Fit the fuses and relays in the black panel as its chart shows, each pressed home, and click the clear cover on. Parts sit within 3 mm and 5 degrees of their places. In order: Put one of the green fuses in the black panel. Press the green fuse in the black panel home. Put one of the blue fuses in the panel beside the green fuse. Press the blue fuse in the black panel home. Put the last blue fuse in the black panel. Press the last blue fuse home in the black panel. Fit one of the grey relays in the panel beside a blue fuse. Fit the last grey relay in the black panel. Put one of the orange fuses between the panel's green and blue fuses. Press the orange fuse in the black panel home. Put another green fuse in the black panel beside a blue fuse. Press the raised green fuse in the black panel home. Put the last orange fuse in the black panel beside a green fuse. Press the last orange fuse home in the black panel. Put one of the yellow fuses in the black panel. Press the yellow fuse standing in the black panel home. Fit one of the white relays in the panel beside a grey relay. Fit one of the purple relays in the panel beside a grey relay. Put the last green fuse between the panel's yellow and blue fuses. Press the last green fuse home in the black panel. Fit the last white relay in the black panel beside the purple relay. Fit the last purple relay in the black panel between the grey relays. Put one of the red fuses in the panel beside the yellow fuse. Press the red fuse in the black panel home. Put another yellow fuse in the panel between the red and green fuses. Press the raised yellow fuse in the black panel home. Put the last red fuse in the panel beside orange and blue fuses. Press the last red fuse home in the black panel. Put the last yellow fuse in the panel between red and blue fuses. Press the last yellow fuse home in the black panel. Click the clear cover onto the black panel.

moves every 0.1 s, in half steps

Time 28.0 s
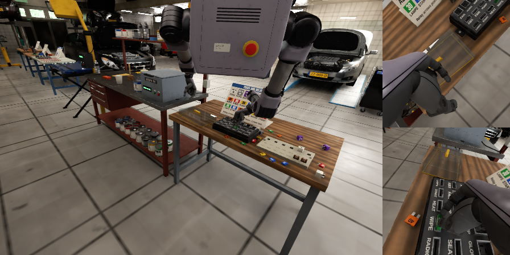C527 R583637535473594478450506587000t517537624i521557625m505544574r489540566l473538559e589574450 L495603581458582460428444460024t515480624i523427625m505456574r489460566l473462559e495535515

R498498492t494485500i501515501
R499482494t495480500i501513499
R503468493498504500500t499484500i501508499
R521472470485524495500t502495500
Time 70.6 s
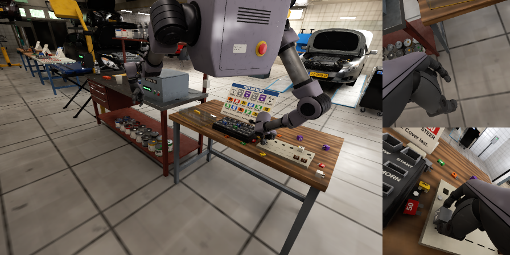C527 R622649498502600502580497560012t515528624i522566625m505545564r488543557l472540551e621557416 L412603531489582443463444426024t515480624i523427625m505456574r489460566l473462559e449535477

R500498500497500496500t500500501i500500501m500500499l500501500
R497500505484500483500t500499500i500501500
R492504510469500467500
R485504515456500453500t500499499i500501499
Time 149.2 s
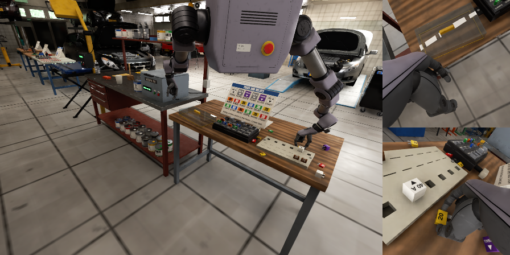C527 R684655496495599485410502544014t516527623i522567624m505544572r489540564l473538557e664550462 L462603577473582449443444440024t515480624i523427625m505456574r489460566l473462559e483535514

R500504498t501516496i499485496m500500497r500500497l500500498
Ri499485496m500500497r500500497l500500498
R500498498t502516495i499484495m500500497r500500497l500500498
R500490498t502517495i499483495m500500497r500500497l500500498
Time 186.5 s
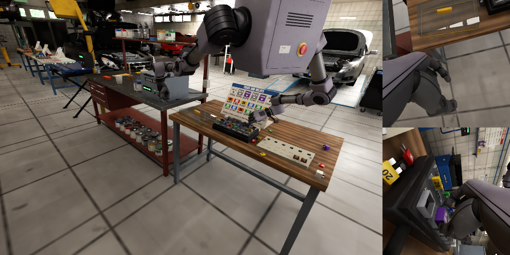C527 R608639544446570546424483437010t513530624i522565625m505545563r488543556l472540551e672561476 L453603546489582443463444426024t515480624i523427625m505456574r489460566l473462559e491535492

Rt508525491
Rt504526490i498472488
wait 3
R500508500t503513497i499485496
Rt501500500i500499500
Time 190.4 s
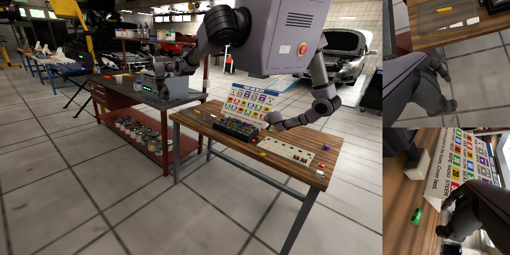C527 R655640550566565538460487591019t515523624i523570625m505544574r489540566l473538559e660566449 L453603546489582443463444426024t515480624i523427625m505456574r489460566l473462559e491535492

hold
hold
R500520500t500497500i500502500
R500542500500498500500i500503500
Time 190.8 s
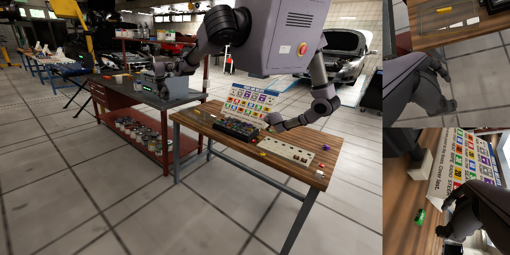C527 R655644550565566538460487591021t515521624i523571625m505544574r489540566l473538559e659566450 L453603546489582443463444426024t515480624i523427625m505456574r489460566l473462559e491535492

R500548500
R500542500
R500534500
R500526500
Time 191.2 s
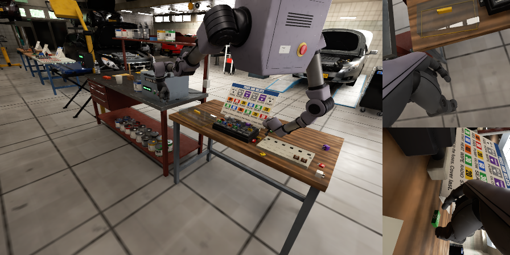C527 R655652550565565538460487591023t515520624i523573625m505544574r489540566l473538559e656569454 L453603546489582443463444426024t515480624i523427625m505456574r489460566l473462559e491535492

R500518498
R500514500
R500508500
hold
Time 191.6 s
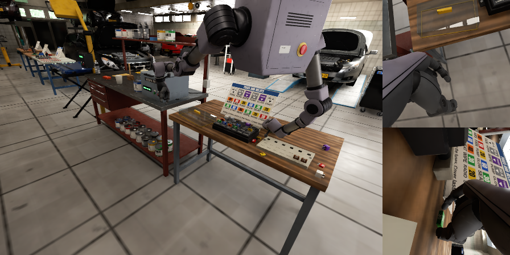C527 R655654550565565538460487591023t513520624i523573625m505544574r489540566l473538559e655570456 L454603546489582443463444426024t515480624i523427625m505456574r489460566l473462559e491535492

Rt502500500
Rt503500500
Rt503502500
Rt502506500i500496500
Rt502509500i499493500
Rt502510500i499490500
R502506498t502509498i499490498m500500499r500500499
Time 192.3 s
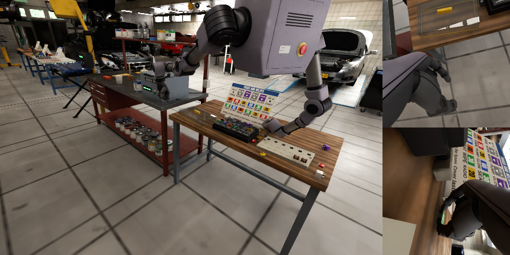C527 R654654551565565539460486591014t515527624i522570626m505544574r489540566l473538559e655570456 L453603546489582443463444426024t515480624i523427625m505456574r489460566l473462559e491535492

R503506495t502518494i498479493m500500497r500500497l500500498
Rt503526491i498472489
Rt503524491m500500497r500500497l500500497
R503504495m500500497r500500497
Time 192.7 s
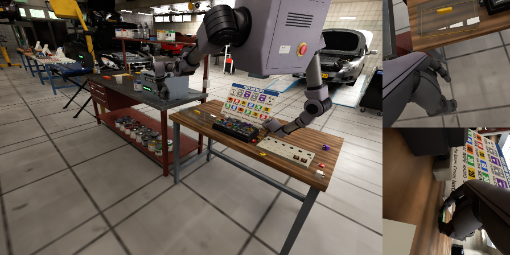C527 R655654551565565539460486590010t512531623i522567625m505544571r489540563l473538557e655570456 L453603546489582443463444426024t515480624i523427625m505456574r489460566l473462559e491535492

R503498495t506524491m500500497l500500498
R503490495m500500497r500500497l500500498
R502478498t507521493i498476491m500500497l500500498
R504470497497500494500t506513496i499484495m500500497r500501497l500501498
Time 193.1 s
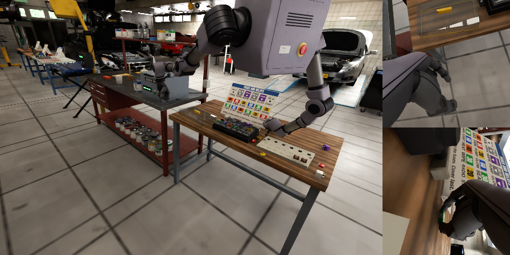C527 R655652550565566538460487591010t512530623i522567625m505544567r489540559l473538554e656569454 L453603546489582443463444426024t515480624i523427625m505456574r489460566l473462559e491535492

R517474482491502473500t506509498i499488497m500500497l500501498
R532482463483504452500t505513497i499485496m500500497r500501498l500501498
R540486454473504442500t503517495i498483494m500501498r500501499
R544486453464502440500t502521493i498481493m500501498r500501499l500501499
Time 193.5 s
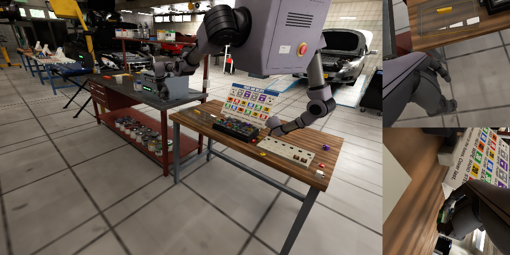C527 R662647543583548529461511591012t515528624i522566625m505544564r488541556l473539552e654569449 L453603546489582443463444426024t515480624i523427625m505456574r489460566l473462559e491535492

R546484453457500443500t503523492i498478492r500502499
R547484450449500447500t505526491i498476491l500501499
R546484453444498452500t506527490i498475490
R544484455439496459500
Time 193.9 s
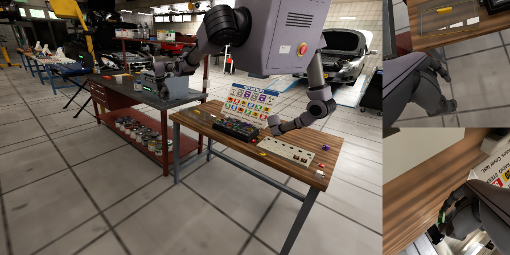C527 R673642532596520518473557578011t513529624i522566625m505545562r488543556l472540551e652568446 L453603546489582443463444426024t515480624i523427625m505456574r489460566l473462559e491535492

R544484455434492466500
R546484453429490469500
R546482453428486475500
R544480455427482481500
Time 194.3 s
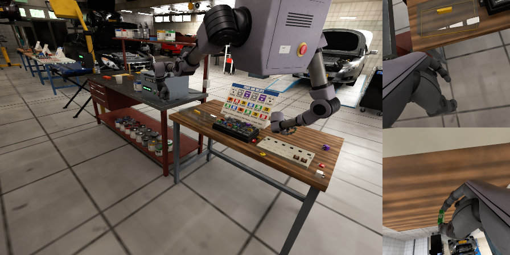C527 R682638522598508520485592536011t513530624i522566625m505545562r488543555l472540551e656566443 L453603546489582443463444426024t515480624i523427625m505456574r489460566l473462559e491535492

R546480454424480486500
R543480457425478492500
R541478460426476498500
R543478459425474502500
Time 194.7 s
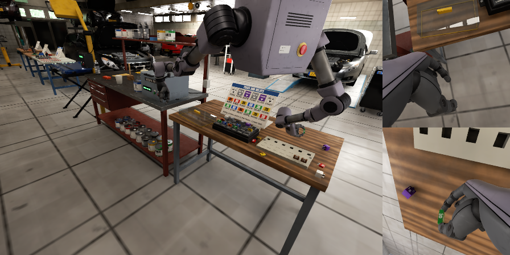C527 R691634512594516531490597478011t513530624i522566625m505545562r488543555l472540551e665561442 L453603546489582443463444426024t515480624i523427625m505456574r489460566l473462559e491535492

R542478462426472506500t508526490
R540478464427472510500
R540478464430472515500
R540478466432470519500
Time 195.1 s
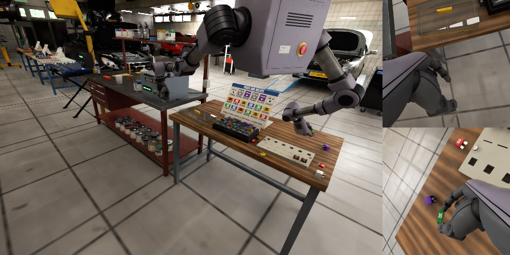C527 R700630504583543536495570428011t514529624i522566625m505545562r488543555l472540551e679551444 L453603546489582443463444426024t515480624i523427625m505456574r489460566l473462559e491535492

R541478470433468521500
R537478472435470525500
R531482480449478522500
R524488485462484515500
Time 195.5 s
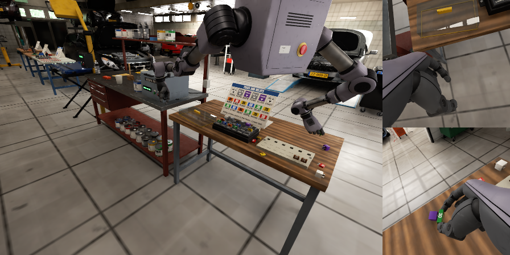C527 R707627497566570526505531405011t515529624i522566625m505545562r488543555l472540551e693537453 L454603546489582443463444426024t515480624i523427625m505456574r489460566l473462559e491535492

R511494492479492508500
R504498497494498503500t505523492i498478492
Rt504515496i499486496
Rt504511497i499489497
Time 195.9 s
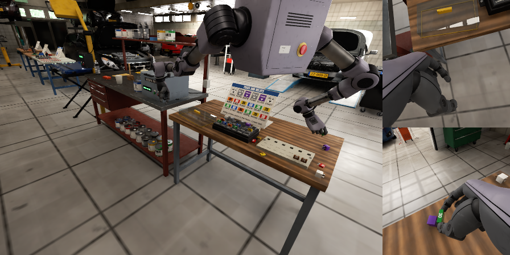C527 R708627496562575522508522403011t515529624i522567625m505545562r488543555l472540551e696534455 L453603546489582443463444426024t515480624i523427625m505456574r489460566l473462559e491535492

hold
B501505507
Rt502512497 B504514519
B506524533
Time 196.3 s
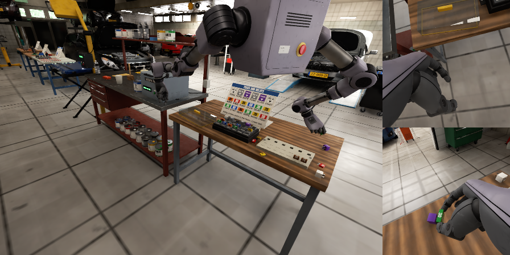C527 R705626499562575524510523403012t516528624i522567625m505545562r488543555l472540551e693534458 L449603542490582443465444425024t515480624i523427625m505456574r489460566l473462559e487535489

B507534545
B508541555
B510547564
B510551570
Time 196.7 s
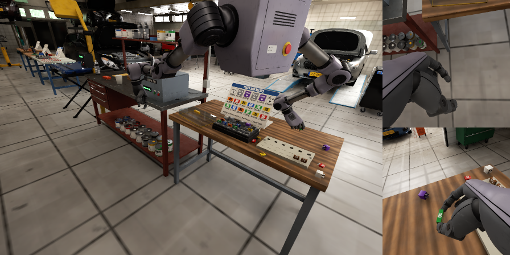C527 R676627514557575534526523406012t516528624i522567625m505545562r488543555l472540551e671534472 L416603515499582442478444420024t515480624i523427625m505456574r489460566l473462559e463535469

B510553572
R502500498 B510555574
B510553573
B509550569
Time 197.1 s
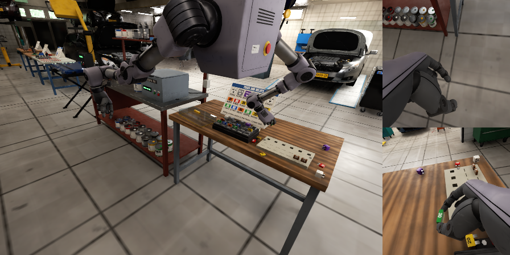C527 R633627527548575545546523414012t516528624i522567625m505545562r488543555l472540551e638534485 L380603471512582444496444417024t515480624i523427625m505456574r489460566l473462559e436535437

B509545561
B508538552
B506529541
Rt501512497i499489497 B504521529
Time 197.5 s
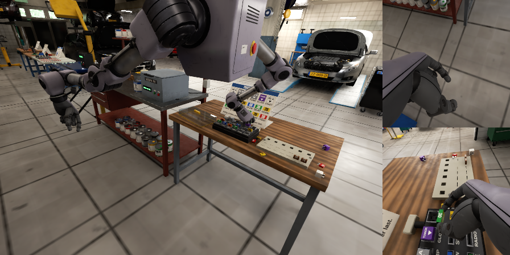C527 R601627531540575553559523423012t516528624i522567625m505545562r488543555l472540551e613534490 L360602434521582447509444418024t515480624i523427625m505456574r489460566l473462559e422535409

B503511515
hold
hold
hold
